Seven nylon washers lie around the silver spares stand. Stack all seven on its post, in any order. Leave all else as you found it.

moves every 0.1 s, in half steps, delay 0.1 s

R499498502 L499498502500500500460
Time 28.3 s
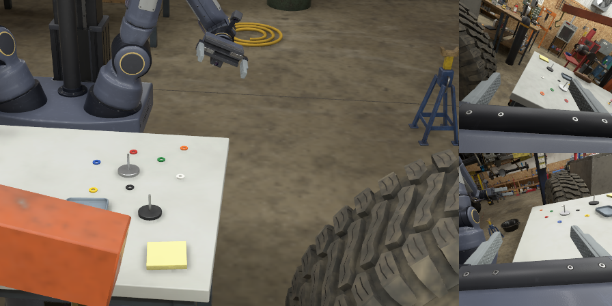C529 R358685643600507504503513401110e296632702 L501682690503507400407463495110e459612735

L497502497503502499460
L494506492505508493460
L490510481508514488500
L484516469514518486460
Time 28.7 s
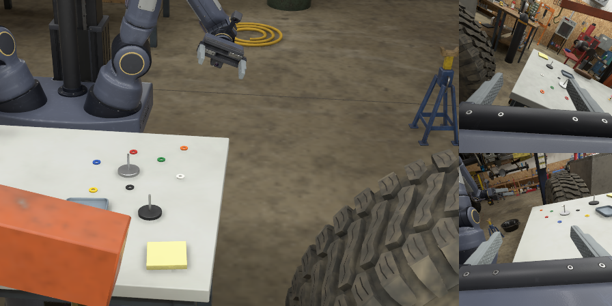C529 R358685643600507504503513401110e296632702 L500683688498511401406467499088e459612735

L480520461517522483460
L479520458517524483460
L476520455519524483471
L474520455519522481500
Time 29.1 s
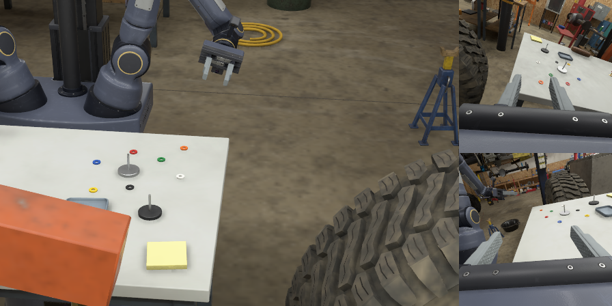C529 R358685643600507504503513401110e296632702 L495688678483525405403478512030e457611736

L473520452517524481500
L474522448517524481500
L473524446519524481500
L471526445519524483500
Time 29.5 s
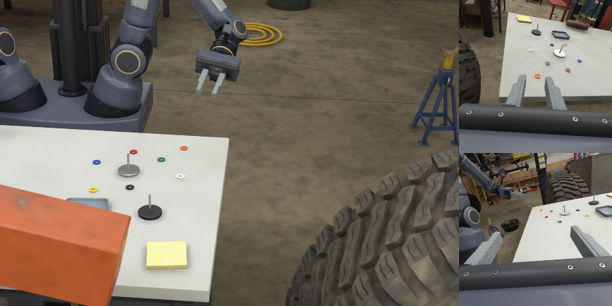C529 R358685643600507504503513401110e296632702 L489693666471541414404490527030e457611737

L468528440517524483500
L467532437517522481500
L465534437517522483500
L468536440514518486500
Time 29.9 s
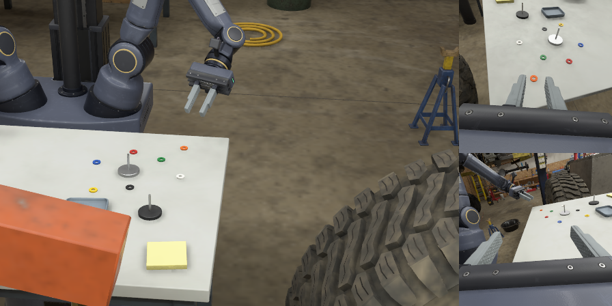C529 R358685643600507504503513401110e296632702 L482700652463556426410497543030e464613736

L474538448510514489500
L480538461507508492500
L487532478
L493524491
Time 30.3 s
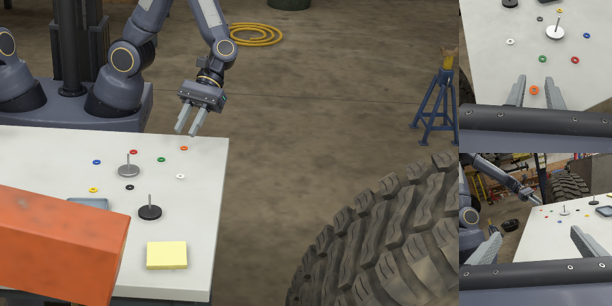C529 R358685643600507504503513401110e296632702 L477708643461562432413500549030e473617733

L497514497500500500500
hold
hold
hold
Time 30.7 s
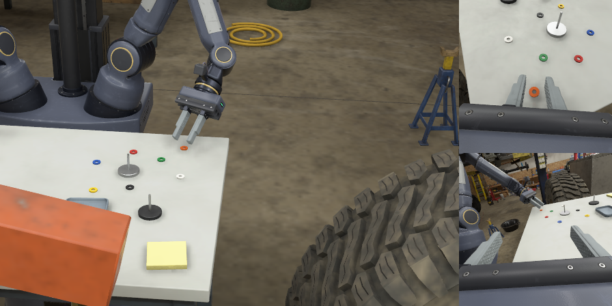C529 R358685643600507504503513401110e296632702 L477710642461562432413500549030e475618732

hold
hold
L501498504
L501496504
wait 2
L499500502
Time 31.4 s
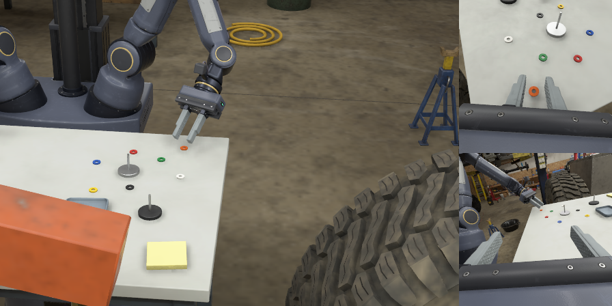C529 R358685643600507504503513401110e296632702 L477710643461562432413500549030e475618732

L499508502
L499518502
L500520500
L500518500e522512499
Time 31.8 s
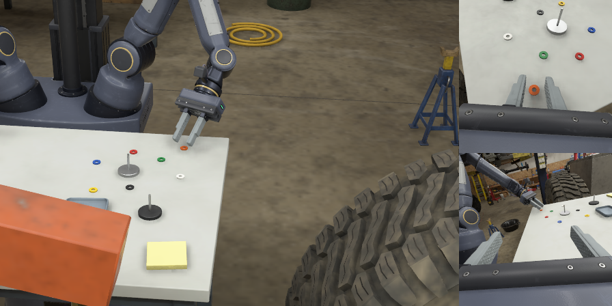C529 R358685643600507504503513401110e296632702 L477713642461562432413500549030e477620731

L499512502
L501508503
hold
L499500502
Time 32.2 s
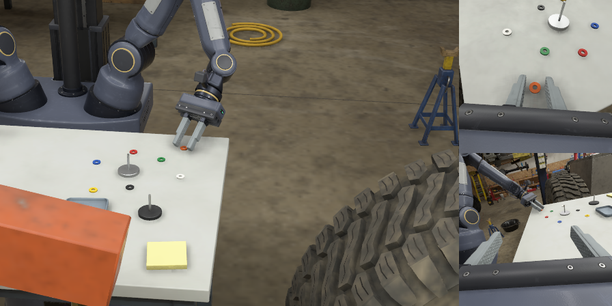C529 R358685643600507504503513401110e296632702 L477715642461562432413500549030e479621731

hold
hold
L499500502500500500486
hold
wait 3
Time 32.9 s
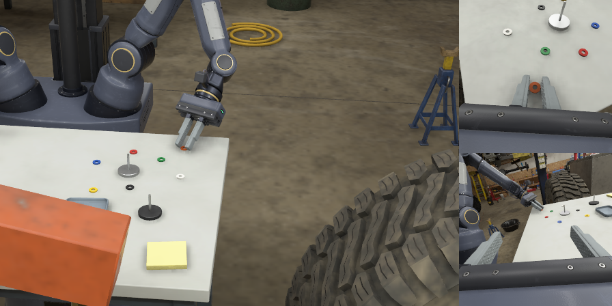C529 R358685643600507504503513401110e296632702 L477715642461562432413500550018e479621731

hold
L496492499
L493478495
L482462485
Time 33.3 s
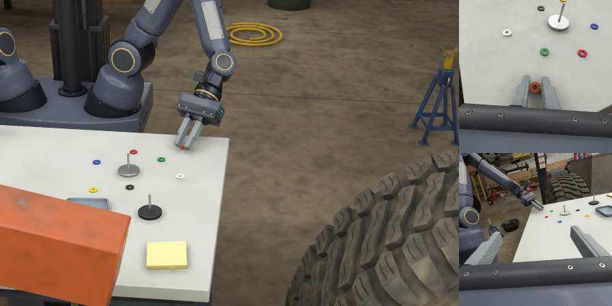C529 R358685643600507504503513401110e296632702 L477713642461562432413500549018e478620731

L465452468
L451452453
L440456442
L438468442
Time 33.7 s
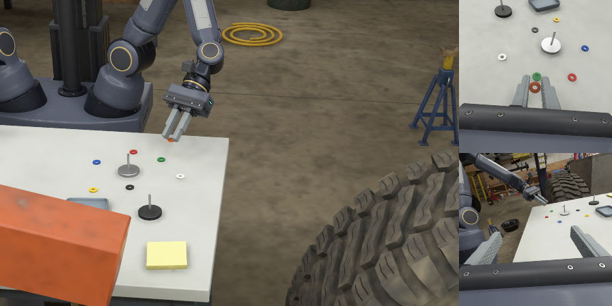C529 R358685643600507504503513401110e296632702 L467704632461562432413500550018e474618731

L437474439
L438482442
L442488448
L450494455
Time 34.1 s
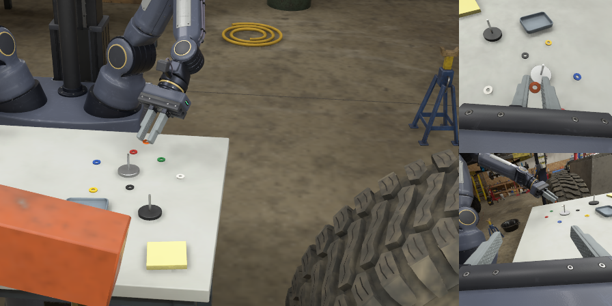C529 R358685643600507504503513401110e296632702 L453700619461562432413500550018e477620725

L462502463
L475506476
L484508486
L491506495
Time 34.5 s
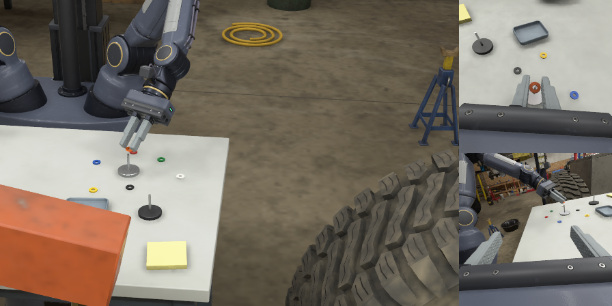C529 R358685643600507504503513401110e296632702 L447701613461562432413500549018e478623718

hold
L499500502
hold
hold
L501502503
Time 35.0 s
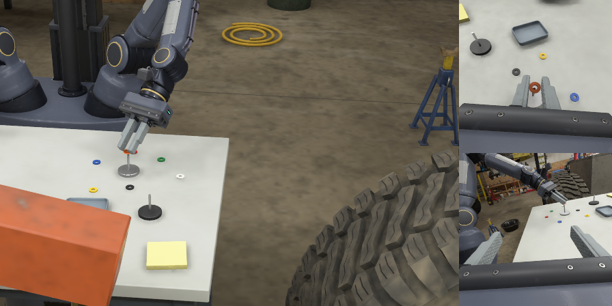C529 R358685643600507504503513401110e296632702 L447702612461562432413500549018e479623718

L501504503
L499506502
L499506502
L501510503
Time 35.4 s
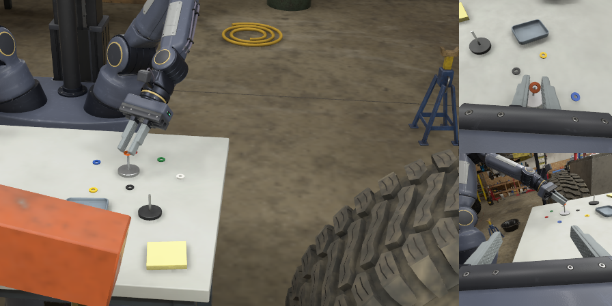C529 R358685643600507504503513401110e296632702 L447703612461562432413500549018e479624717

L501514503
L499520502
L499524502
L499528502
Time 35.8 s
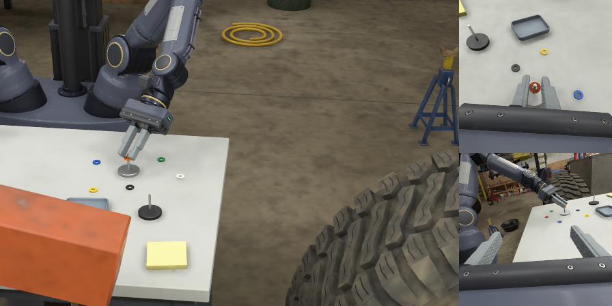C529 R358685643600507504503513401110e296632702 L447708612461562432413500550018e482626715

L502528501
L499522502
L499514502
hold
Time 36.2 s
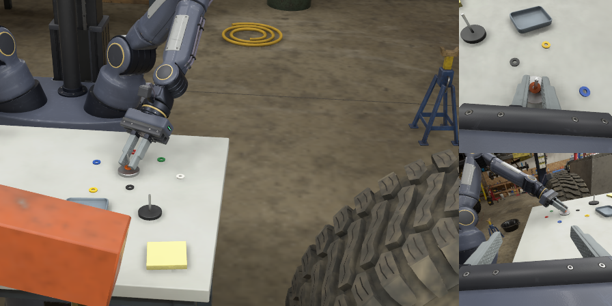C529 R358685643600507504503513401110e296632702 L447713612461562432413500549018e486629713

hold
hold
L499498502500500500512
hold
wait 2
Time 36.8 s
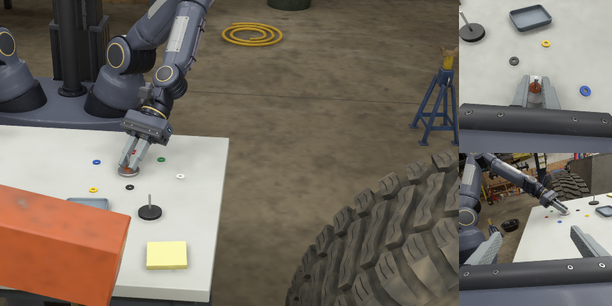C529 R358685643600507504503513401110e296632702 L447713612461562432413500550018e486629713

hold
hold
L501488503
L501466503
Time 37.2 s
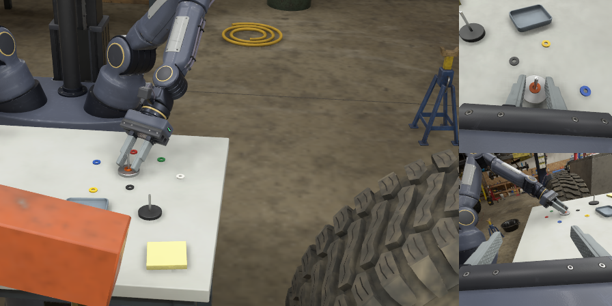C529 R358685643600507504503513401110e296632702 L447713612461562432413500549030e485629713

L514454515
L538458537
L560480553e497484556
L564510559
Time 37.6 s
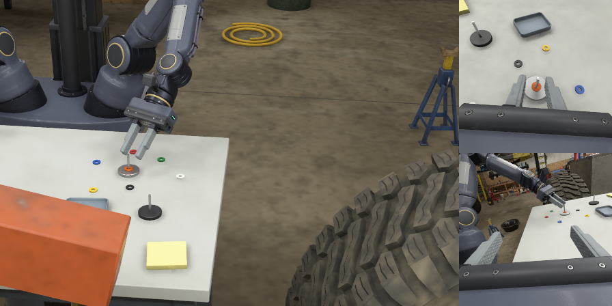C529 R358685643600507504504513401110e296632702 L453705617461562432413500549030e481623723

L557534550
L542544536
L524540521
L512532513
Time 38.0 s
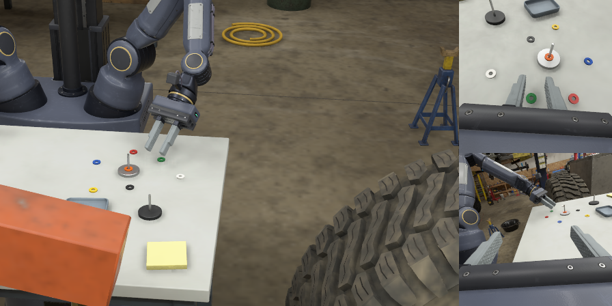C529 R358685643600507504503513401110e296632702 L463712626461562432413500549030e486626727

L504518508
hold
hold
L499500502500500500486
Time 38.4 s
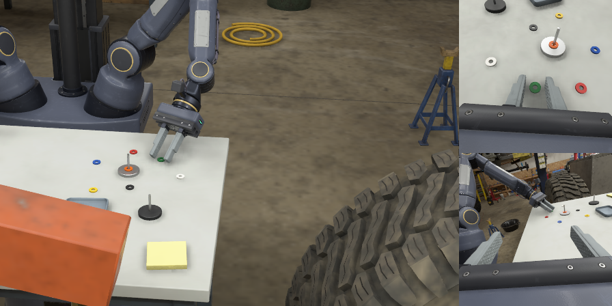C529 R358685643600507504503513401110e296632702 L464715628461562432413500550030e487627726

hold
hold
hold
hold
hold
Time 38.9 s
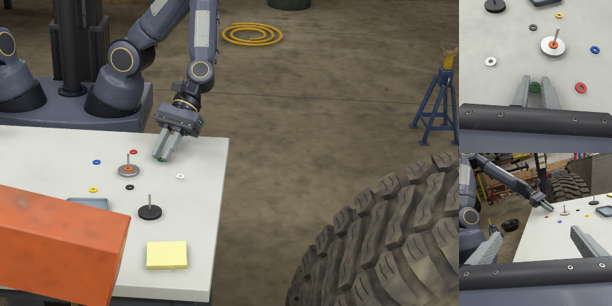C529 R358685643600507504503513401110e296632702 L464715628461562432413500550018e488627726

L498498499
L496482499
L491464495
L475444481
L459438466
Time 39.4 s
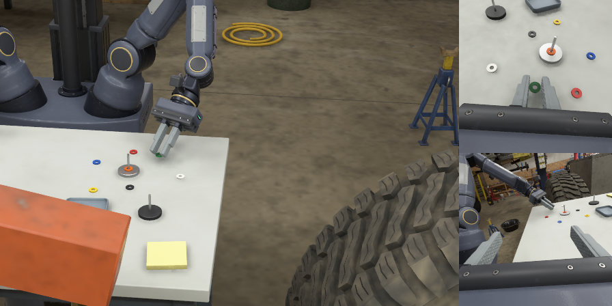C529 R358685643600507504503513401110e296632702 L462709625461562432413500550018e483623727

L446446455
L446464455
L451480459
L458494468
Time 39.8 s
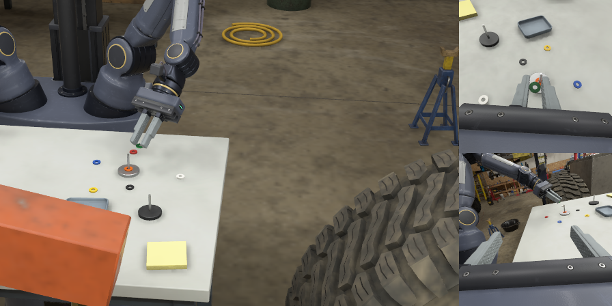C529 R358685643600507504503513401110e296632702 L451700616461562432413500550018e479622722

L473504480
L487510489
L497508497
hold
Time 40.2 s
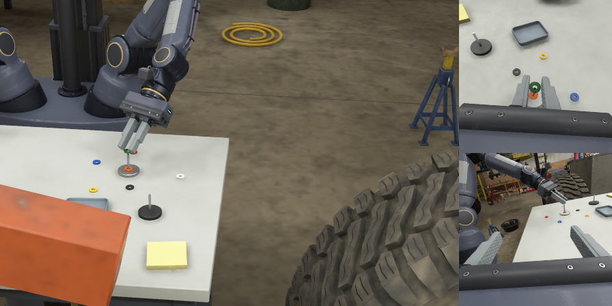C529 R358685643600507504503513401110e296632702 L447702612461562432413500550018e480624718

L499498504
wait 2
L499502502
L501504503
L501506503
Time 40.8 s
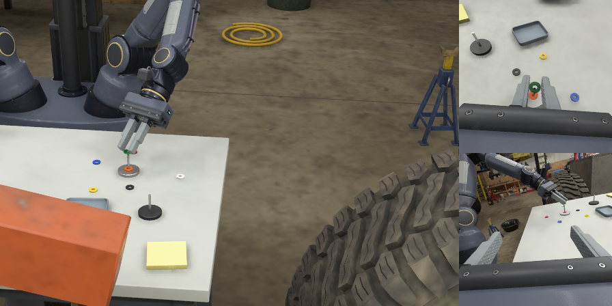C529 R358685643600507504503513401110e296632702 L447702612461562432413500550018e480624718

L499508502
L499510502
L499512502
L499516502
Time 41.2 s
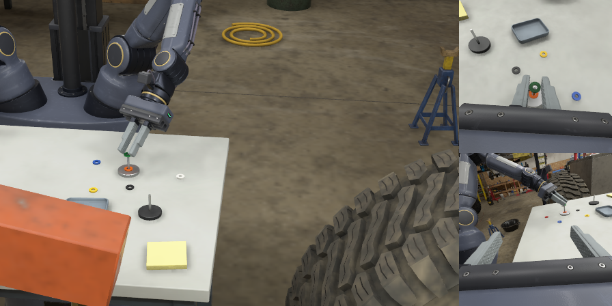C529 R358685643600507504503513401110e296632702 L447705612461562432413500550018e481625717

L499522502
L501526503
L501526503
L499520502
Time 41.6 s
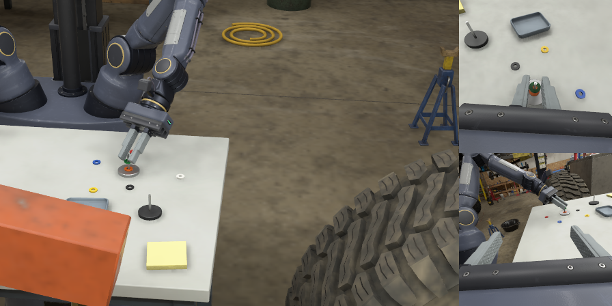C529 R358685643600507504503513401110e296632702 L447710612461562432413500550018e485628714

L499512502
hold
hold
hold
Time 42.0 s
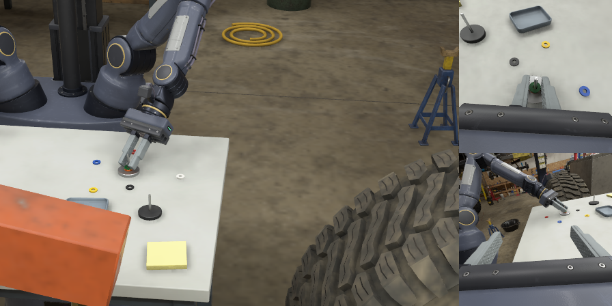C529 R358685643600507504503513401110e296632702 L447712612461562432413500550018e486629714

L499498502500500500512
hold
hold
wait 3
L501490503
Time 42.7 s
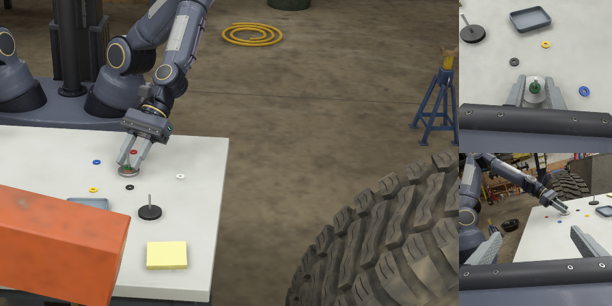C529 R358685643600507504503513401110e296632702 L447712612461562432413500550030e486629714

L501472503
L504448501
L515426499
L537430496
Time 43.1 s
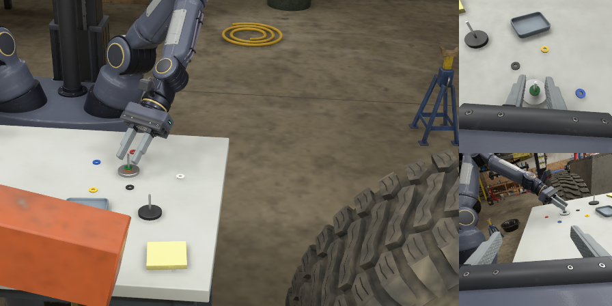C529 R358685643600507504503513401110e296632702 L448705612461562432413500550030e480624718

L568454493498500499500e502496518
L586494490497500501500
L589526489
L578544490
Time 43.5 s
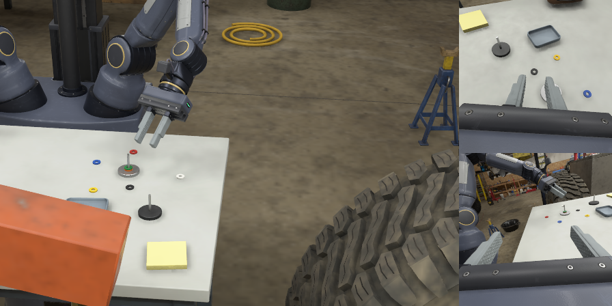C529 R358685643600507504503513401110e296632702 L463698610461561431413500550030e483626719

L562556492
L544556496
L529550497
L517540500
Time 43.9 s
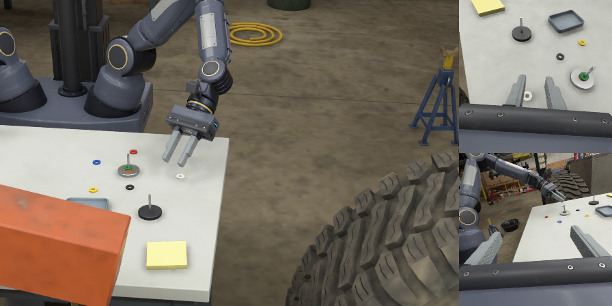C529 R358685643600507504503513401110e296632702 L475710608461561431413500550030e491633715

L508528501
L502514501
L499506502
hold
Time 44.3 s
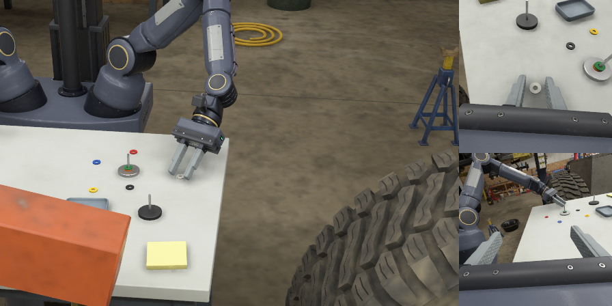C529 R358684643600507504503513401110e296632702 L477715608461561431413500550030e494636714

hold
L499496504
L501494504
L499496504
L499502502
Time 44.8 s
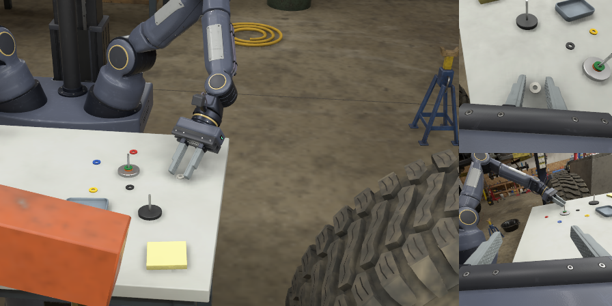C529 R358685643600507504503513401110e296632702 L477715608461561431413500550030e493636714

L499504502
hold
hold
L499500502500500500486
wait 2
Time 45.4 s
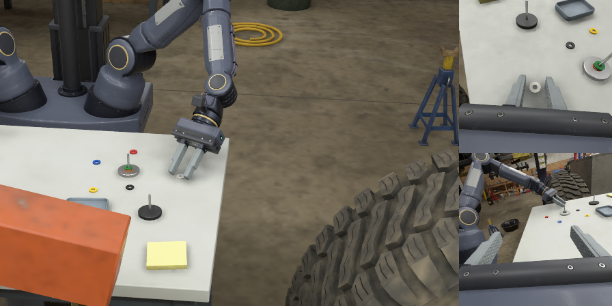C529 R358685643600507504503513401110e296632702 L477715608461561431413500550030e494636714

hold
hold
hold
L497492501
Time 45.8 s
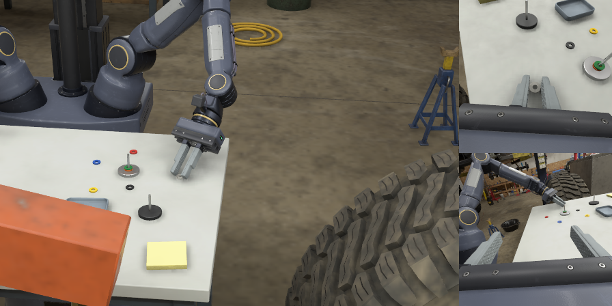C529 R358685643600507504503513401110e296632702 L477715609461561431413500550018e494636714

L495478502
L479460505
L457446508
L435444509
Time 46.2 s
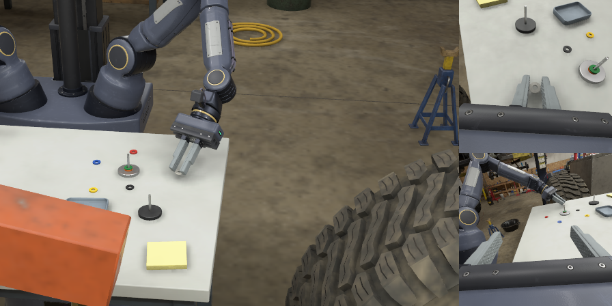C529 R358685643600507504503513401110e296632702 L474709609461561431413500550018e489631716

L424454511
L421466512
L426476512
L435488509
